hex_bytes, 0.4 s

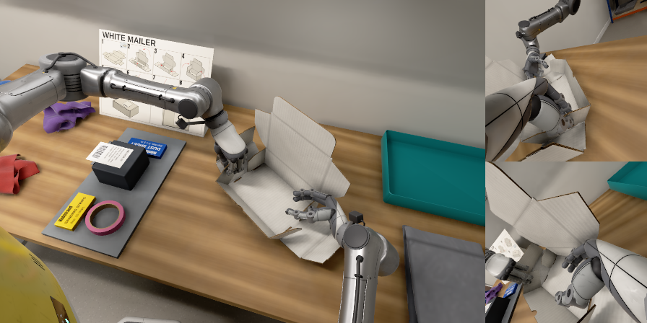R 159 664 431, -89 29 35, 43 28 86, 49, tips 13 18 134, 25 83 135, 7 83 135, -10 44 71. L -19 679 559, 1 100 7, -70 -4 71, 0, tips 17 -42 134, 25 -56 135, 8 -56 135, -11 -44 69. Base. Camera 754, 2 76 65, 100 -3 0

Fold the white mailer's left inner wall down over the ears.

80080080080080080081580080080080080080080C80F8028008008007027AB8B48048D0808FFF8107CB7D17EF82E7ED7FF81F7E28007FF7CD800800800
